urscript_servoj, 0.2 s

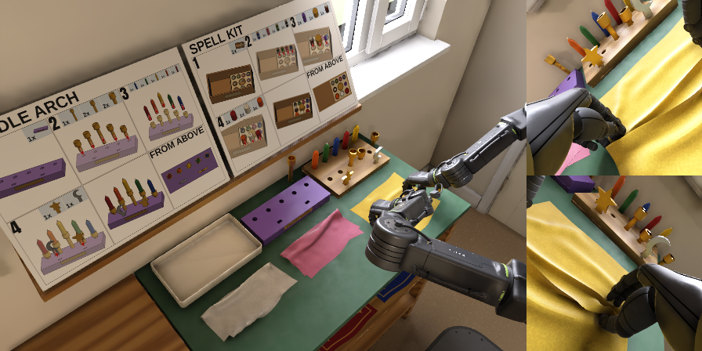R joints 95 32 -119 112 42 -64 99, 519 -89 12, 1 0 -100, 100 0 1, 20, tips 13 23 104, 18 56 105, 3 56 105, -11 56 103, -23 58 92. L joints 95 30 -119 111 43 -64 99, 519 76 13, 0 0 -100, -100 0 0, 0, tips 11 -45 103, 18 -41 105, 3 -42 105, -11 -38 102, -24 -40 92. Torso joints 647. Base. Camera 120 905 1091, 53 -45 -72, -65 -76 0
servoj([1.6622, 0.5657, -2.0720, 1.9526, 0.7396, -1.1142, 1.7232]) # right
rq_move(191) # right
set_thumb([0.013, 0.023, 0.104]) # right
set_index([0.018, 0.056, 0.105]) # right
set_middle([0.003, 0.056, 0.105]) # right
set_ring([-0.011, 0.056, 0.103]) # right
set_little([-0.023, 0.058, 0.092]) # right
servoj([1.6666, 0.5218, -2.0732, 1.9321, 0.7563, -1.1187, 1.7351]) # left
rq_move(255) # left
set_thumb([0.011, -0.045, 0.103]) # left
set_index([0.018, -0.041, 0.105]) # left
set_middle([0.003, -0.042, 0.105]) # left
set_ring([-0.011, -0.038, 0.102]) # left
set_little([-0.024, -0.040, 0.092]) # left
set_torso([0.647])
set_base([0.000, 0.000, 0.0000])

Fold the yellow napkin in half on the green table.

servoj([1.6597, 0.5652, -2.0733, 1.9517, 0.7360, -1.1136, 1.7251]) # right
rq_move(186) # right
set_thumb([0.012, 0.022, 0.104]) # right
set_index([0.018, 0.057, 0.106]) # right
set_middle([0.003, 0.057, 0.105]) # right
set_ring([-0.011, 0.056, 0.102]) # right
servoj([1.6630, 0.5211, -2.0744, 1.9318, 0.7553, -1.1170, 1.7373]) # left
set_thumb([0.020, -0.081, 0.076]) # left
set_index([0.015, -0.017, 0.091]) # left
set_middle([0.005, -0.028, 0.098]) # left
set_little([-0.023, -0.040, 0.092]) # left
